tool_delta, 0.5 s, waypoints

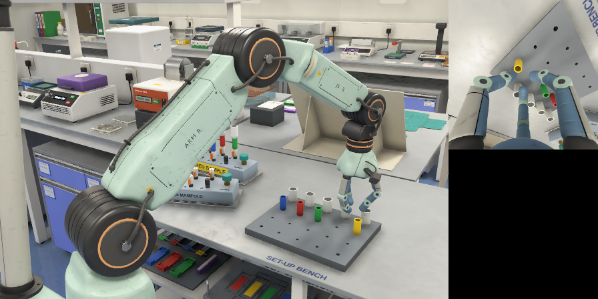R 299 535 956, -1 100 1, -93 -1 36, 25, tips 0 -21 147, 18 10 146, -17 10 146. Base. Camera 635, -1 37 93, 100 4 0

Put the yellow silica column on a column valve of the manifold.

R501487512501500500501i500500500m500500500
